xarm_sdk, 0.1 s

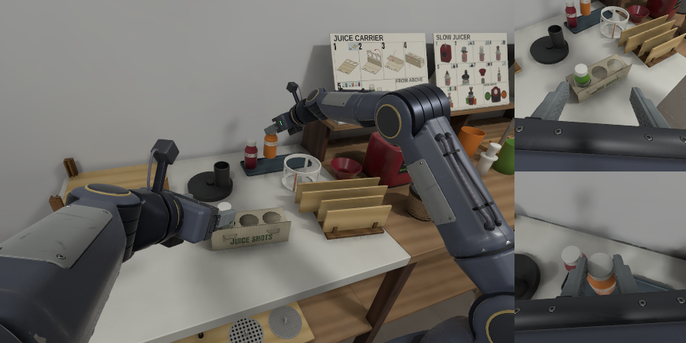R 790 -280 157, 76 15 -63, 19 -98 0, 33. L 449 105 233, 46 -70 -55, -84 -54 0, 80. Base. Camera 91 246 569, 69 -46 -56, -53 -84 5
right.set_servo_cartesian([790.1, -279.6, 156.8, 179.8, -51.0, 11.3])
right.set_gripper_position(254)
left.set_servo_cartesian([448.6, 104.8, 232.9, -179.9, -56.9, -57.1])
left.set_gripper_position(618)
base.move(0.0, 0.0, 0.0)

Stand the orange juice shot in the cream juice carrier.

right.set_servo_cartesian([784.3, -272.9, 211.8, 179.9, -50.9, 16.3])
right.set_gripper_position(0)
left.set_servo_cartesian([448.8, 104.7, 232.7, -179.9, -56.9, -57.1])
